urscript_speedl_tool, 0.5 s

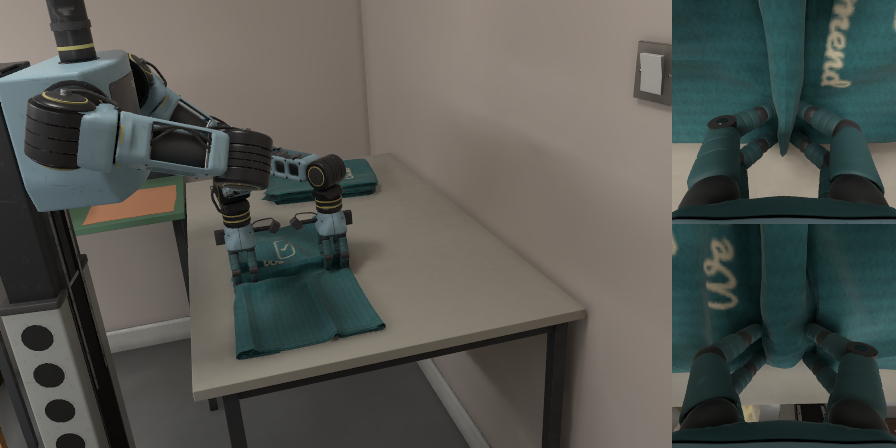R -257 625 1248, 0 100 0, 20 0 -98, 43, tips 18 -29 131, 19 29 131, -19 30 131, -19 -29 131. L -57 625 1289, 0 100 0, -20 0 98, 9, tips 19 15 129, 19 -10 128, -19 -12 128, -19 12 128. Base. Camera 643, -3 38 92, 100 9 0

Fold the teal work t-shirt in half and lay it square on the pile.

speedl(in_tool([0.000, 0.000, 0.000, 0.00, 0.00, 0.00]), a=5) # right
rq_move(255) # right
set_thumb([0.000, 0.030, -0.006]) # right
set_index([0.000, -0.035, -0.010]) # right
set_middle([0.000, -0.035, -0.010]) # right
set_ring([0.000, 0.035, -0.010]) # right
speedl(in_tool([0.000, 0.000, 0.000, 0.00, 0.00, 0.00]), a=5) # left
rq_move(158) # left
set_thumb([0.000, 0.025, 0.004]) # left
set_index([0.000, -0.037, 0.007]) # left
set_middle([0.000, -0.037, 0.007]) # left
set_ring([0.000, 0.038, 0.007]) # left
set_base([0.000, 0.000, 0.000])
